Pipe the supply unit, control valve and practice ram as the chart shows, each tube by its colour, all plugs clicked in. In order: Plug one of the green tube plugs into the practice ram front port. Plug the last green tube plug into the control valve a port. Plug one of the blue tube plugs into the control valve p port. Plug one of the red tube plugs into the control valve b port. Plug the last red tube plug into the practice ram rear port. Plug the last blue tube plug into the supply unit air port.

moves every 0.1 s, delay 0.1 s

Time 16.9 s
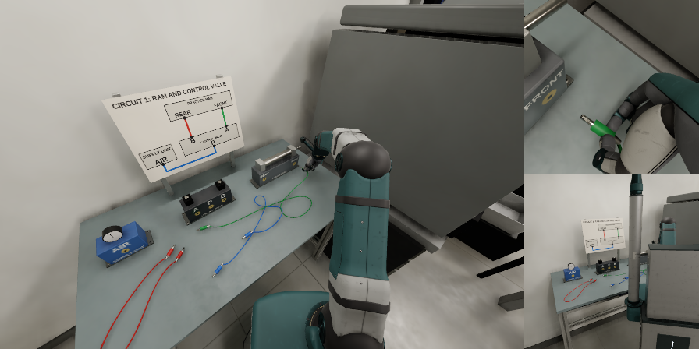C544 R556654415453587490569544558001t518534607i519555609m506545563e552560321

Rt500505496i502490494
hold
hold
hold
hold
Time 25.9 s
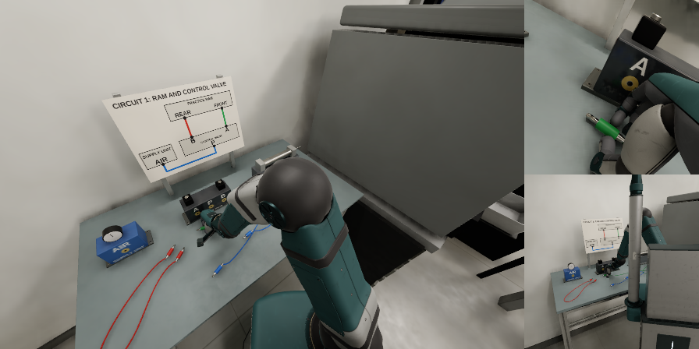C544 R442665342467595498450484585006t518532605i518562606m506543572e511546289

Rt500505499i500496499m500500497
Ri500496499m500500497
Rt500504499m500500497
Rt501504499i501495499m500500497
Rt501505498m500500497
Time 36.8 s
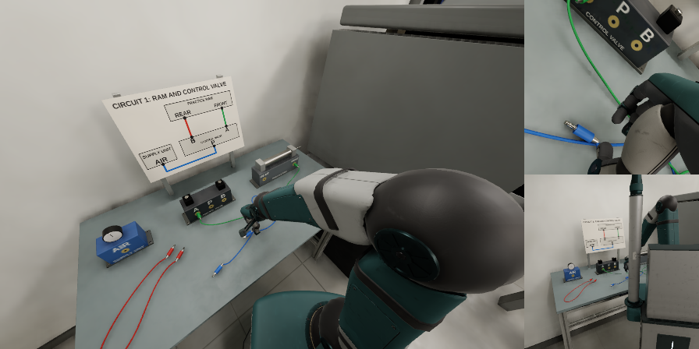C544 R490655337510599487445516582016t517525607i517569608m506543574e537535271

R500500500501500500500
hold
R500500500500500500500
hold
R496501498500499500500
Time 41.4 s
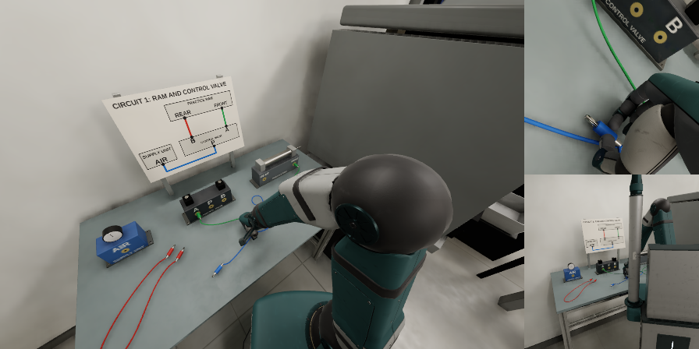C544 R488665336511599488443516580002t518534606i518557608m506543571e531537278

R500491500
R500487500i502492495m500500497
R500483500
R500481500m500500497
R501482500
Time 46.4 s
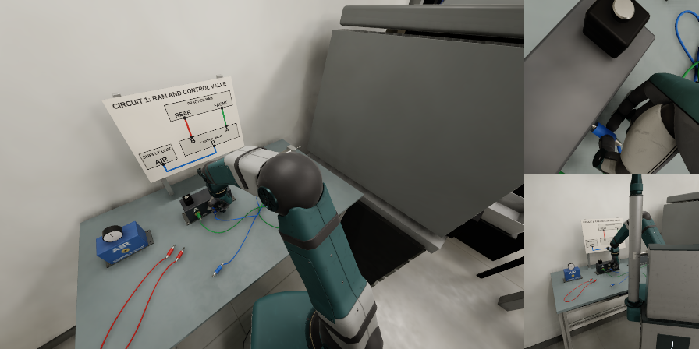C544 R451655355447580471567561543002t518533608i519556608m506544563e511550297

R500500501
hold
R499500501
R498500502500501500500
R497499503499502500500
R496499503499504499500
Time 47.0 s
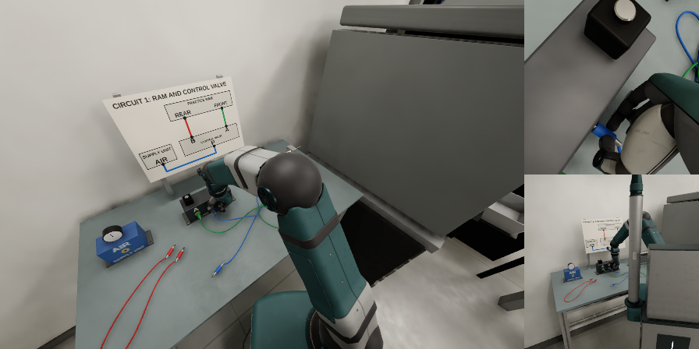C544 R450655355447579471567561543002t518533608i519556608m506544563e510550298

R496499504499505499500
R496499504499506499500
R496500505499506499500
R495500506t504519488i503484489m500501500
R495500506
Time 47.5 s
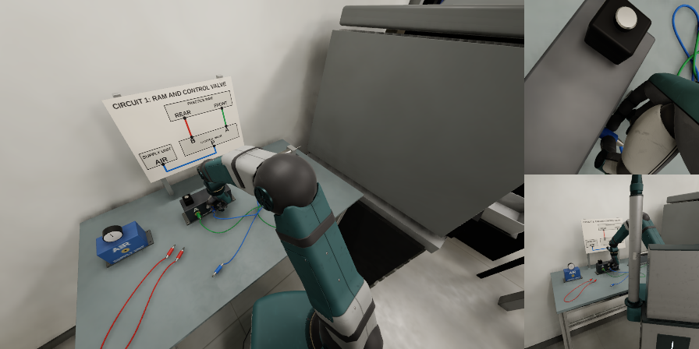C544 R449655357446580474572560535001t515534607i519556609m506544563e509552299

R495500507
R495500507
R495500508
R496499508
R497499506
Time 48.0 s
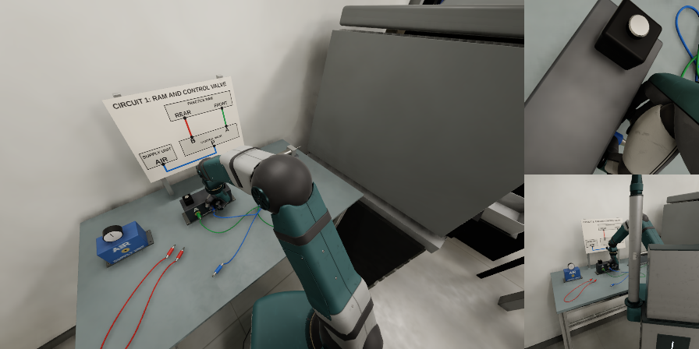C544 R447655358446580474572560535001t514535606i518556609m506545563e508553300

R497499506
Rt508517490
hold
R498499505t507513493i503487492
R499499502t502505498i501495498
R501500500500500500500t499499500i500501500
R501500499t499496501i500503500
R502499499t499495501i499505500
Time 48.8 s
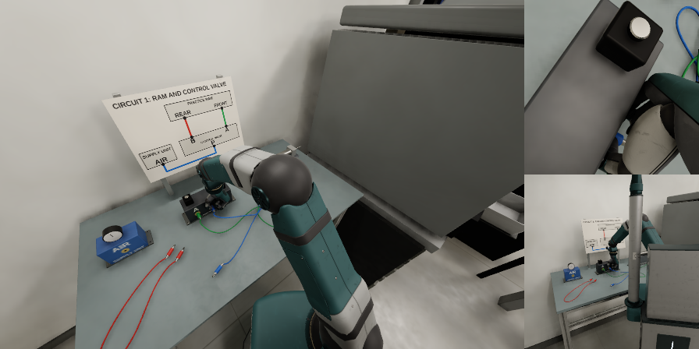C544 R447655358445580474572560535001t514534606i518557609m506545563e508553300

R505495499t500490498i498515498m500499505
R509490498500502500500t502492500i499511498m500498507
R514482493499504499500t503495500m500498507
R516477484498506498500t503499501i500501500m500500506
R510474471495510495500i500499500m500500505
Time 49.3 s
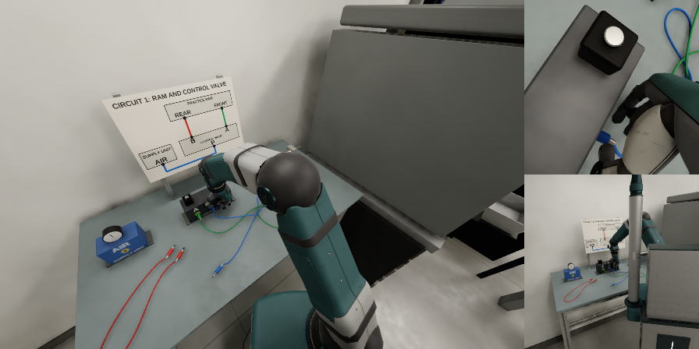C544 R451651357445580475573560532017t515524606i517570607m506543569e511550297

R500476461493515492500
R483485456493517489500
R470494456494517487500
R463499456495516484500
R462501457497516483500
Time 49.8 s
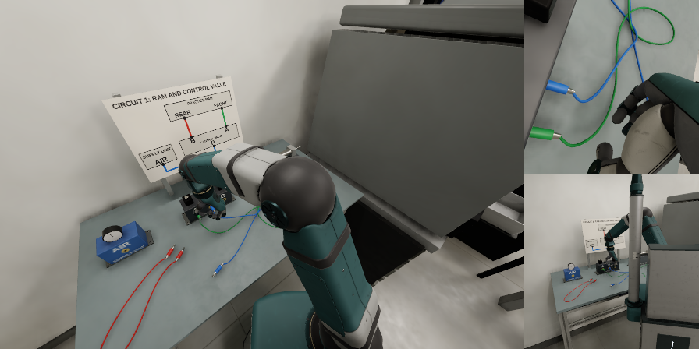C544 R447641337451585481586550506017t517524607i517569608m506543574e510546288

R463502458500516482500
R464505460502515483500
R470513466503511486500
R478519475503507489500
R486520485502504493500
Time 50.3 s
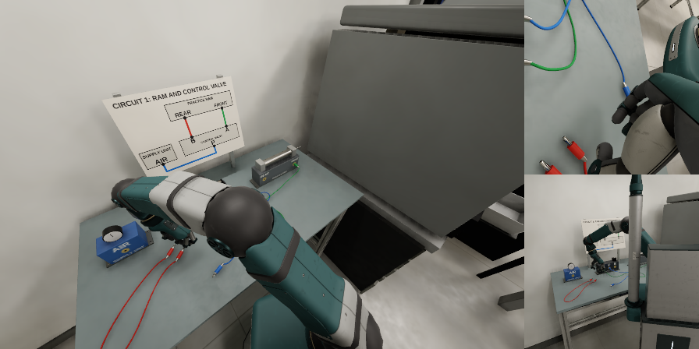C544 R429644315475597492595523480017t517524607i517569607m506543574e490558285

R491517491501502496500
R495511495501501498500
R497507497
hold
R500501501500500500500
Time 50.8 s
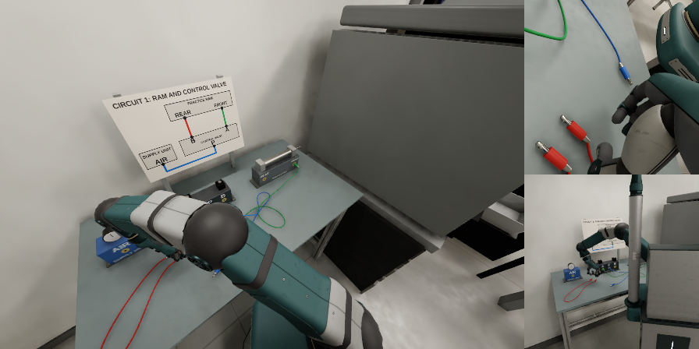C544 R424652310483598496596516476017t517524607i517569607m506543574e482565284

hold
hold
R501502502
R501505503500501500500
R501508505
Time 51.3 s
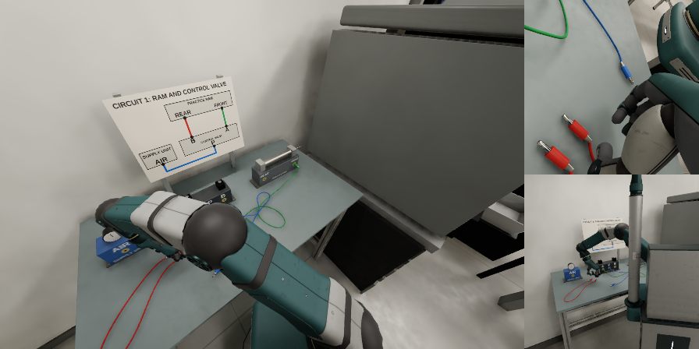C544 R424653310483598496596516476017t517524607i517569607m506543574e482565284

R501509505500501500500
R501509504500501500500
R501510504
R500511503500501500500
R500511502
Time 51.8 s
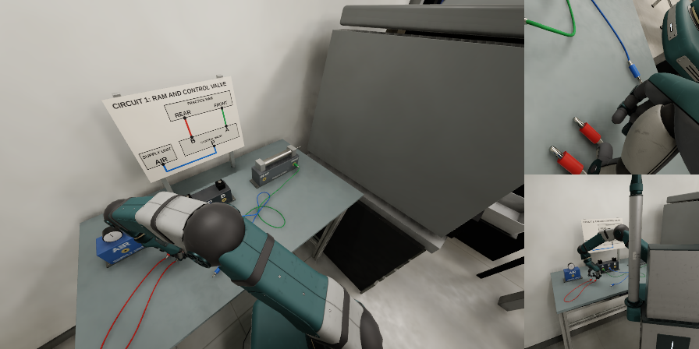C544 R425657313483598496595515474017t517524607i517569607m506543574e481568286

R500511501
R501511500
R501508500
R500505500t501505499i501495500
R500504500
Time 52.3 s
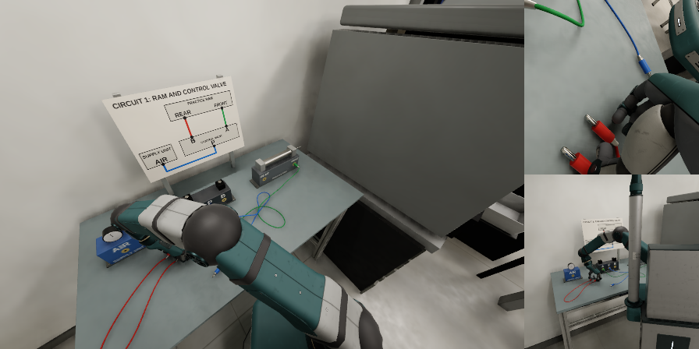C544 R425663313483598496595515474017t517524607i517569607m506543574e480570287

R500504500t500504500i500495500
Rt500502500i500498500
hold
Rt500502500i500495500
Rt500503500
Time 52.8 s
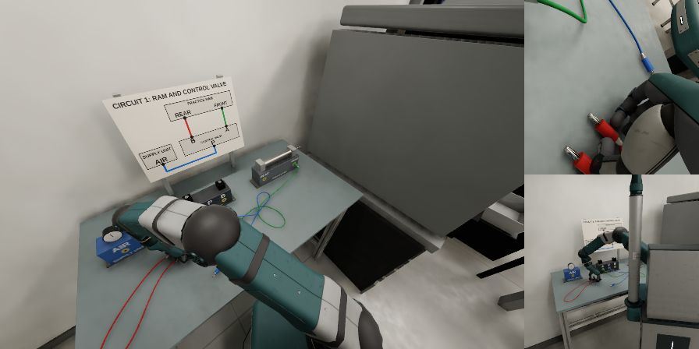C544 R425665313483598496595515474009t517530606i518564608m506543574e479571287

Rt500503500i501495500
Rt500503500i500495500
Rt500503500i500495500
Rt500503500i500495500
Rt500500499i500499499
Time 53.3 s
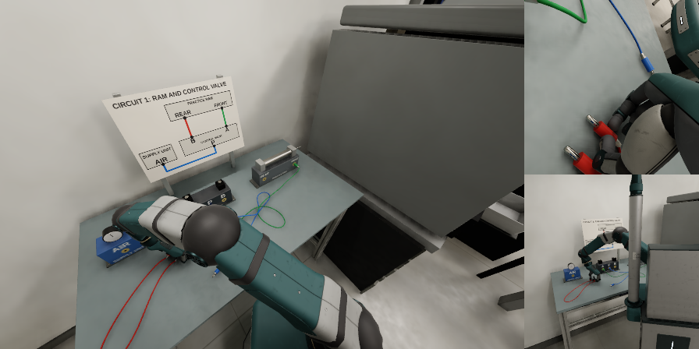C544 R425664313483598496595515474002t517533607i518557609m506543574e479571287

Rt501503498i501496497m500500498
Rt501506496i501494495m500500497
Rm500500497
Rt500508496i501492496m500500497
Rm500500497
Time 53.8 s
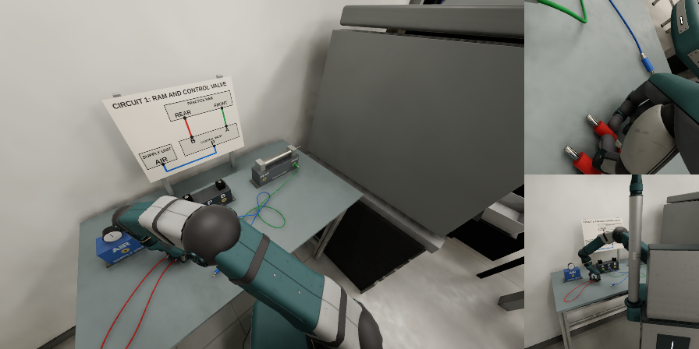C544 R425665313483598496595515474002t518533607i518557608m507543571e479571287

Rm500500497
R500498500m500500497
R500495500
R500491500m500500497
R501487500
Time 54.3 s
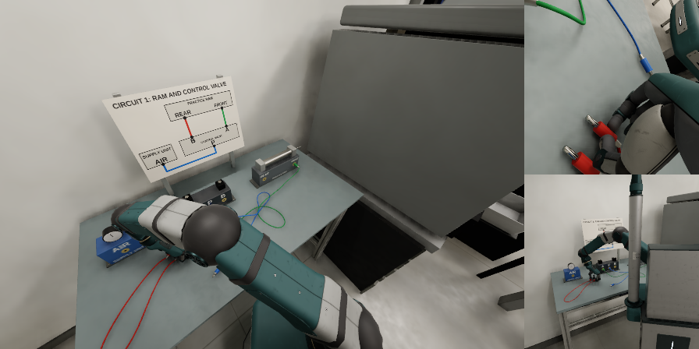C544 R425663313483598496595515474002t518533607i518557608m507544567e480570287

R501483500m500500497
R500480500
R500481500
R500484500m500501499
R500491500
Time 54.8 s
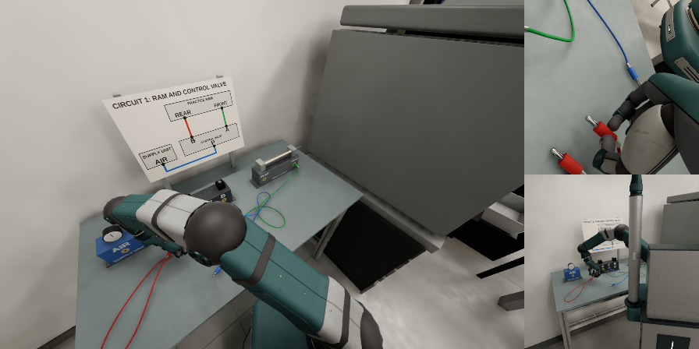C544 R425654313483598496595516474002t518533607i518557608m507544564e482567286

hold
hold
R503493503499499502500i502491495
R507485506499497504500t501509495
R513477512498495507500
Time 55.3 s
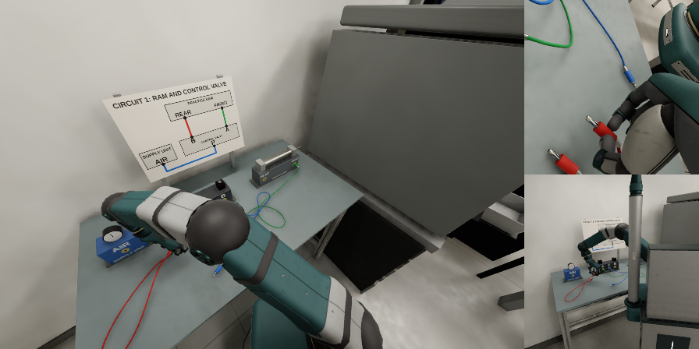C544 R426651314481598495595517475002t518533607i519557608m507545563e483565286

R520475518497492509500t501511494i502489494
R531480528497488515500t502516490i503485490
R542488535498484519500t502517490i503484490
R548494539501481520500t502518489i503483489
R549499539504481519500
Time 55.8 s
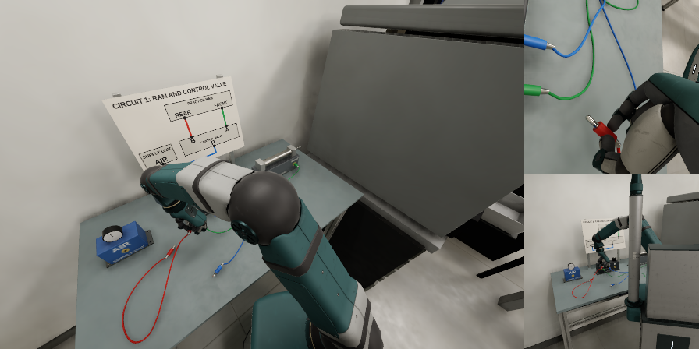C544 R440641328459590485591540494002t518533607i518556608m507545563e501551287

R547501538507481517500
R546502538510480515500
R543505538512479513500
R538511537514479510500
R523522530513482507500
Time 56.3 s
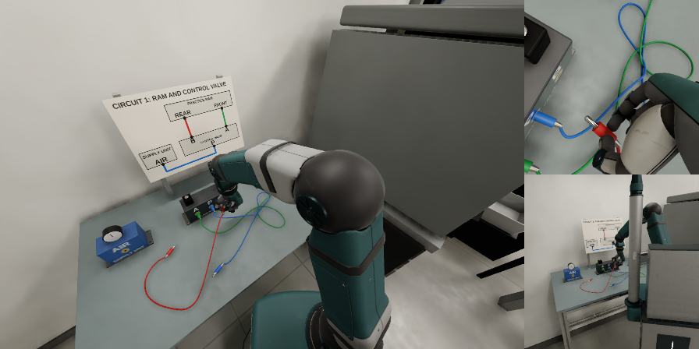C544 R464642349442579479571561534002t518533607i519556608m507545563e522541285

R508532521510486504500
R500531514506490502500
R497524509504493501500
R498516505503496501500
R499510503502498501500
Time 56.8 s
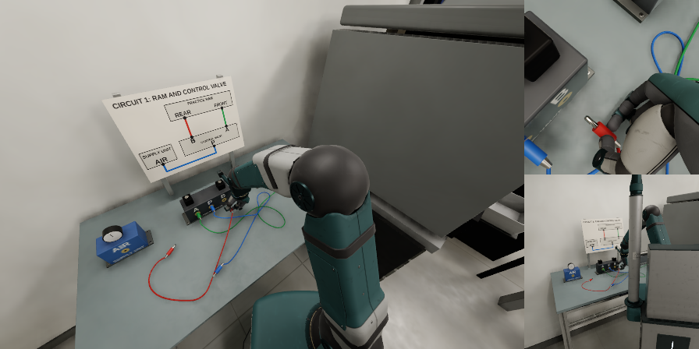C544 R467656357443579477558559557002t518533607i519556608m507545563e522543292

hold
hold
R500500500500500500500
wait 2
R499499502497500498500
R498497504493500496500
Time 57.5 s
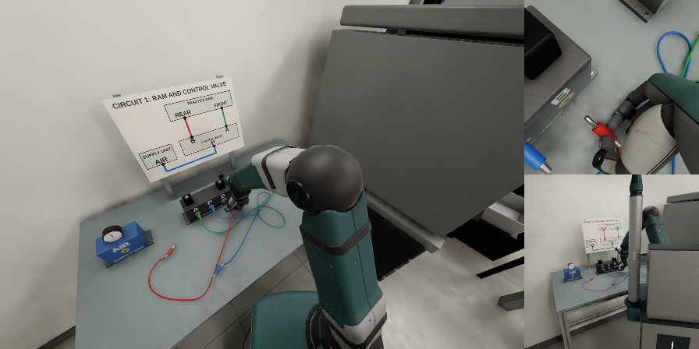C544 R467657358442579478557558558002t518533607i519556608m507545563e521544293

R496496506491500494500
R495495507490500493500
R495496507490500493500
R495497507492500494500
R495498506495500497500
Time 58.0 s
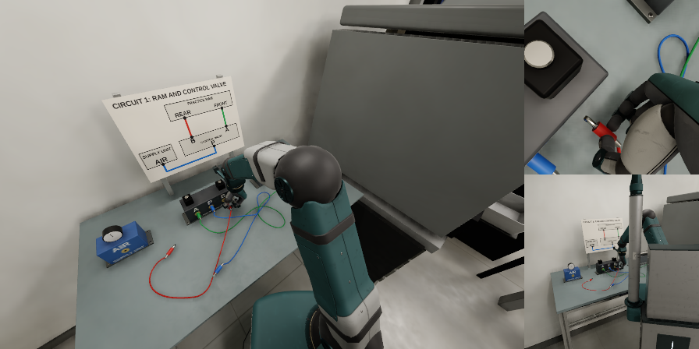C544 R465656360451580465563560549002t518533607i519556608m507545563e517549299

R496499505
R497500504
R498500504
R498500504
R498500504
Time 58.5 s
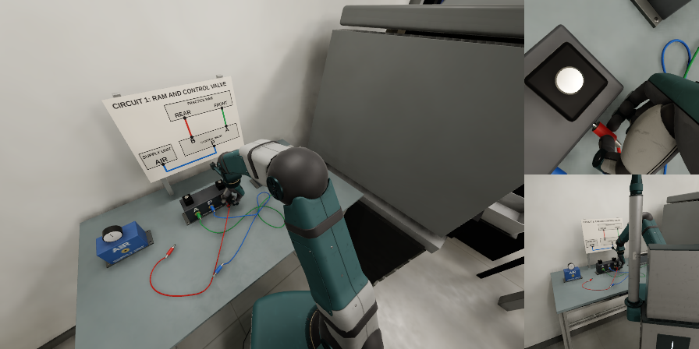C544 R463655363453580462565560546002t518533607i519556608m507545563e514552303

R498500502
hold
hold
hold
R499499501500501500500
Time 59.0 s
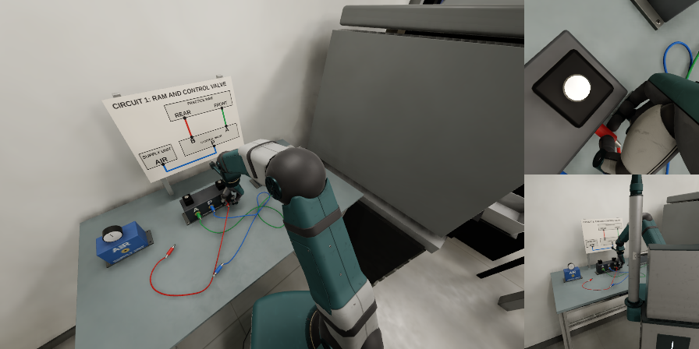C544 R463655364453580462565560546002t518533607i519556608m507545563e514552303

R498499502500502500500
R496499503501504501500
R496499504502507501500
R496499504502508501500
R496499504502508501500
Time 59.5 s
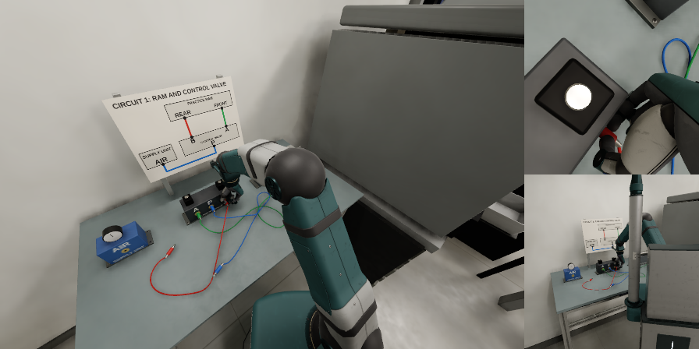C544 R462655365450580467568560541002t517533607i519556608m507545563e514552303

R495499505501506501500
R495500506
R495500506
R495499507
R495499508
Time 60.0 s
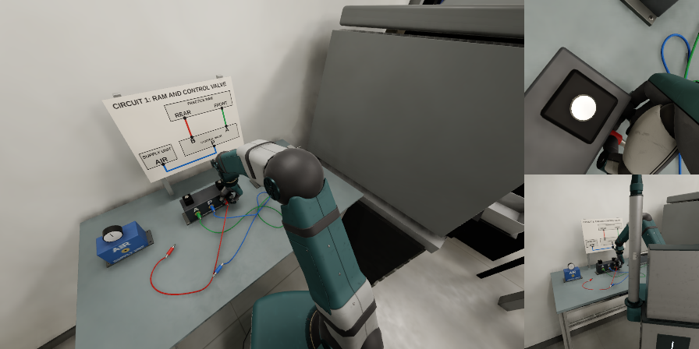C544 R460655366447580471571560537000t514535606i519556609m507545563e513553304

R494499508
R495499508
hold
hold
R499499502t504509496i502491495
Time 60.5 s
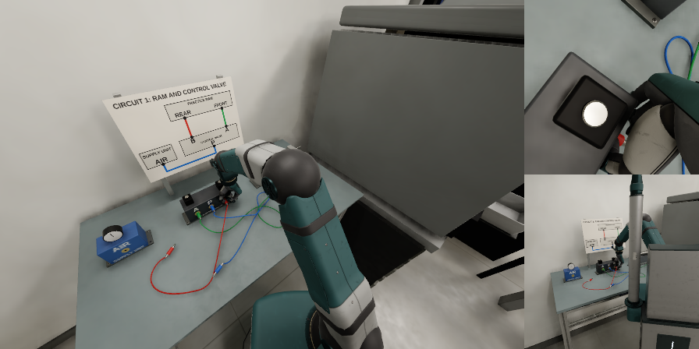C544 R459655368447580471571560537000t514535606i518556609m507545563e512554305

R501500499500500500500t500499500i500499500
R501500499t500498500i500502500
R501500499t499495501i499504500
R505495499t499490500i498513499m500499503
R510489498500502500500t501489500i498513498m500500506
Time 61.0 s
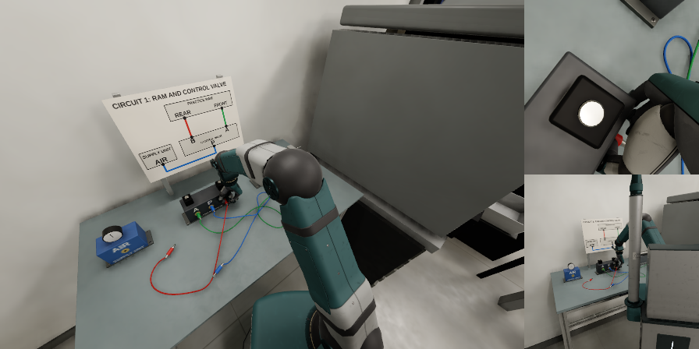C544 R460655367447580471571560537005t514532606i518559609m507545563e513553304

R515481492499505499500t503494501i499509499m500498507
R515475483497509498500t503499500i500502499m500500506
R504474469495512496500m500500505
R489477459493515493500
R471487457493515491500m500500503
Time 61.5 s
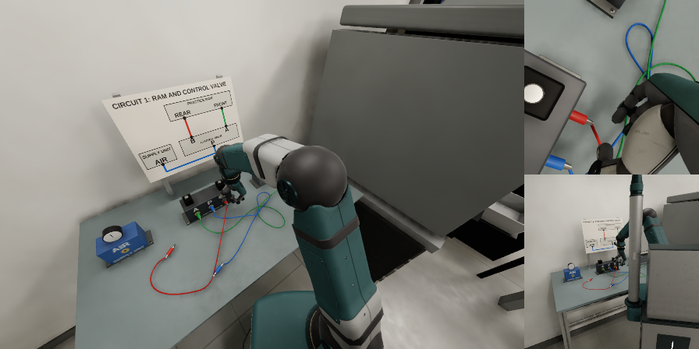C544 R464644357446581476578559523017t516524607i517569608m507543572e518546296

R458495460494514489500
R452500462495513488500
R452500462497512487500
R453500462499512487500
R452500463500512486500
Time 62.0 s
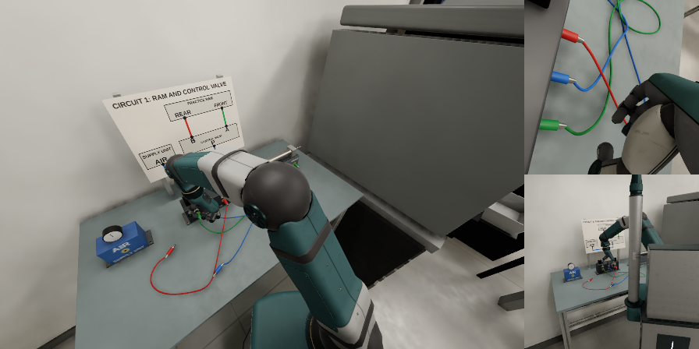C544 R442642336458589481591542497017t517525606i517569608m507543574e505550291

R452503463502512486500
R454507464503511486500
R462514470504509489500
R471520478503506492500
R480520486502504495500
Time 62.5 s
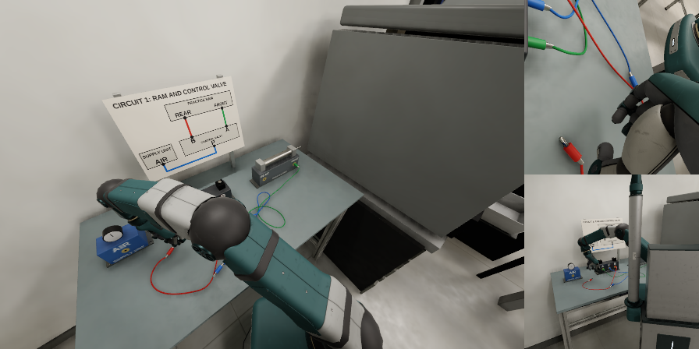C544 R420646317478597492596520480017t516525606i517569608m507543574e484566288

R487517491502503497500
R492512494501502498500
R496507497
R498503500500500500500
R500501500
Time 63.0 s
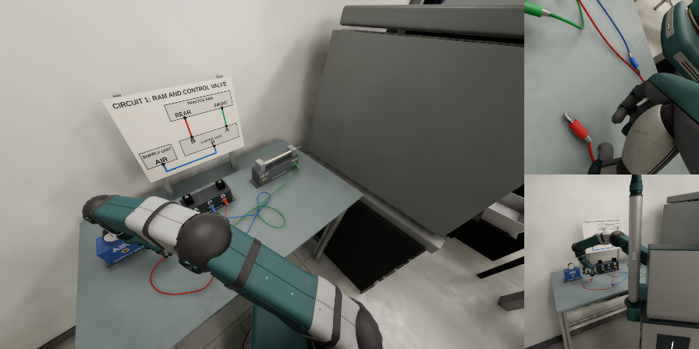C544 R414653313483598496596516477017t516525606i517569608m507543574e475576286

hold
hold
R501503502
R501507505500501500500
R501510506
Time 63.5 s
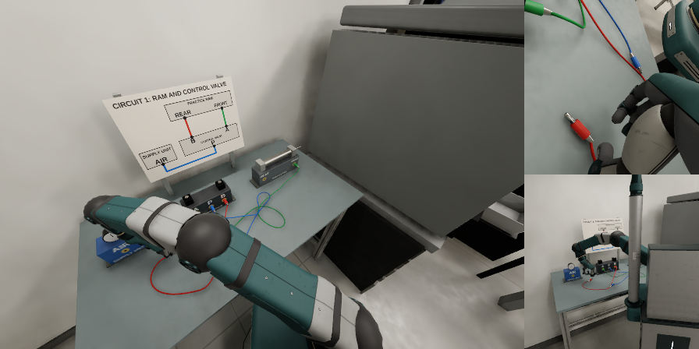C544 R414654314483598495596516477017t516525606i517569608m507543574e475576286

R501512506500501500500
R502513505500501500500
R501513503500501500500
R501512501
R500511500
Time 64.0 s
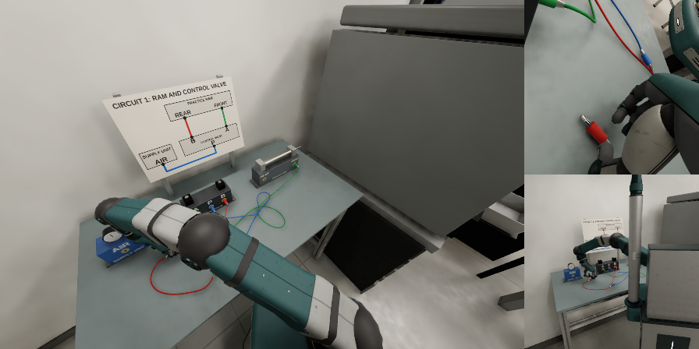C544 R415660316483598496596515475017t516525606i517569608m507543574e474579288

R500509500
R500506500t501505500i500495500
R500504500
R500503500i501495500
hold
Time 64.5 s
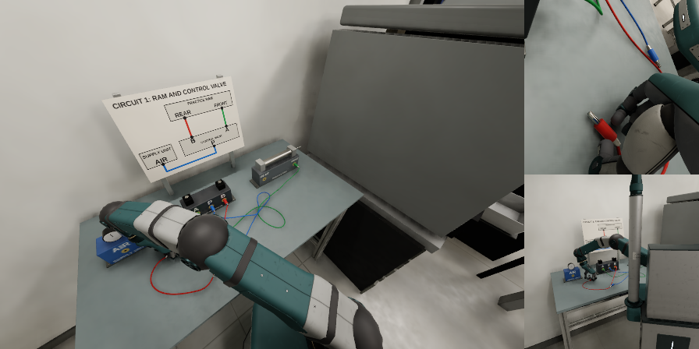C544 R415664316483598496596515475011t517528606i517565608m507543574e473581289

Rt500501500
Rt500502500i500495500
Rt500503500
Rt500504500i500495500
Ri500495500
Rt500503500i500495500
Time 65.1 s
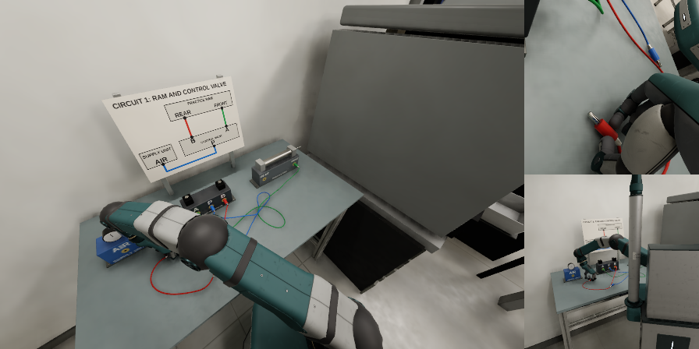C544 R415665316483598496596516475004t517532607i518559608m507543574e473581289

Rt500503500i500495500
Rt500500499i500499499
Rt501503497i501496497m500500497
Rt501506495i501494495
Rm500500497
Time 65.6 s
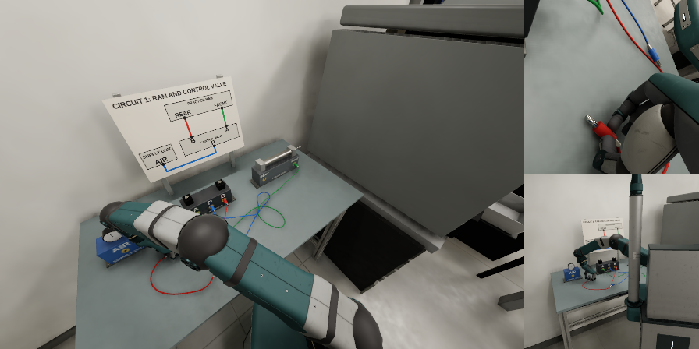C544 R415664316483598496596516475002t517533607i518557608m507543574e473581289

Rt501508496i502492496m500500497
R500501500m500500497
Rt500507497m500500497
R501498500m500500497
R500495500
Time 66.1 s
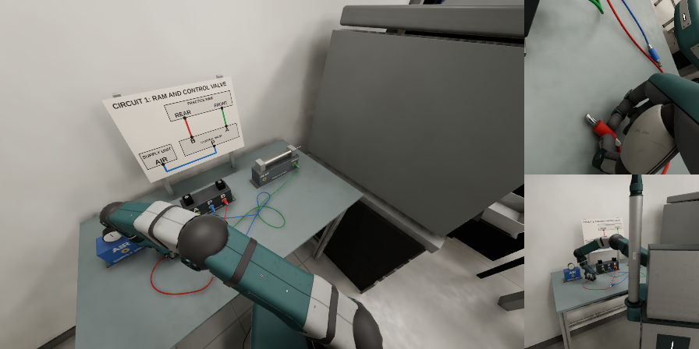C544 R414665316483598496596516475001t518534606i520557608m507543569e473581289

R500491500m500500497
R500487500
R501483500m500500497
R501480500
R500481500
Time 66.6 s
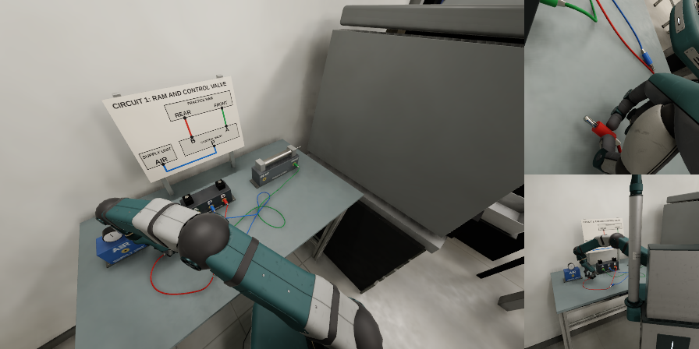C544 R415659316483598496596516475001t518534607i520557608m507544565e474579288

R500485500m500501499
R500492500
hold
R500499500
hold
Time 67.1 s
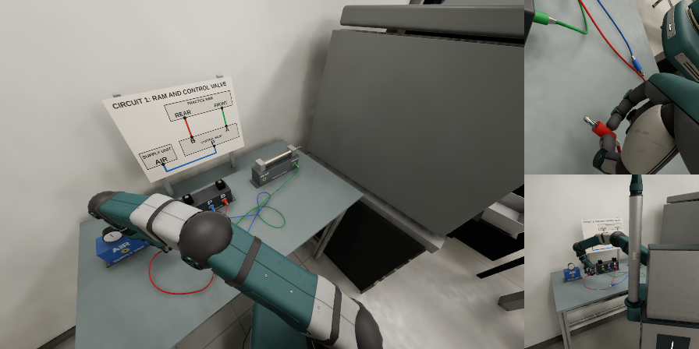C544 R415653316483598496596516475002t518534607i520557608m507544563e475577288

R501499500t501508496
R505495503499499501500
R510489507499498503500
R517483512498497505500
R524479517497496506500t502510494i501490494
R534478524497494508500t502515491i502485490
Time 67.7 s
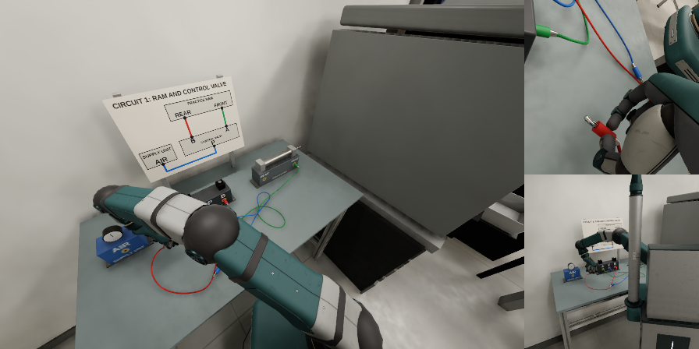C544 R418649319479598494595519477002t518534607i520557608m507544563e480571289

R543481530497493511500t502517490i502484489
R548489532498493511500t502518490i502483489
R549496531499493511500i503483489
R548499531500494510500t502518489
R548499531501494510500
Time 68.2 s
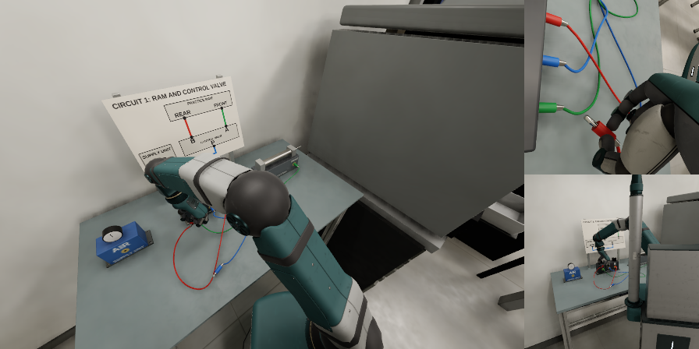C544 R440641335462591486592536488002t518533607i519556608m507544563e501553291

R548500531502494510500
R547501530503494509500
R547501530504494508500
R547500531505494508500
R547500531506494507500
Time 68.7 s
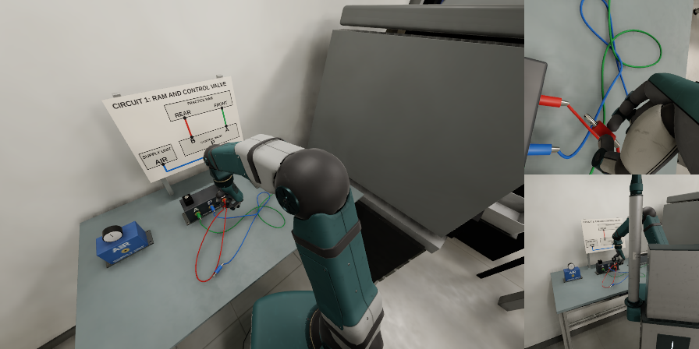C544 R467641352448584484585552500002t519533608i519556608m507544563e518545293

R546500531507494506500
R546500532507494505500
R547500532508494504500
R548500532508493503500
R547501533509492502500
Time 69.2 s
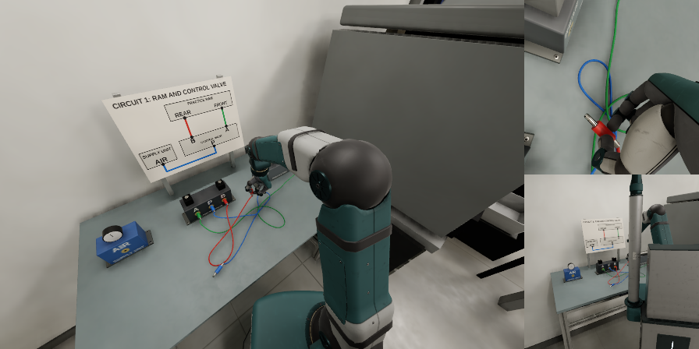C544 R492641369441580487578560516002t519533608i519556608m507544563e530542293

R545507534510490501500
R540515534511488500500
R525524528510486499500
R508531519508486498500
R499530512506488498500t501519487i503485490
